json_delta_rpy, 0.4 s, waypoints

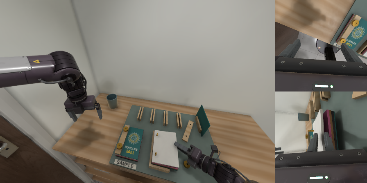R 378 -257 89, 78 51 -37, -15 -41 -90, 16. L 481 198 264, 0 0 -100, 0 -100 0, 110. Base. Camera 141 -11 659, 80 -9 -60, -11 -99 0

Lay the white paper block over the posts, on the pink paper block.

{"right": {"position": {"x": 27.0, "y": -30.0, "z": 9.8}, "rotation": {"roll": -16.6, "pitch": 6.9, "yaw": -0.4}, "grip": 0.37}, "left": {"position": {"x": 0.1, "y": -0.1, "z": 0.0}, "rotation": {"roll": -0.1, "pitch": 0.0, "yaw": 0.0}}, "base": {"forward": -0.1, "left": 0.0, "turn_left": 0.0}}
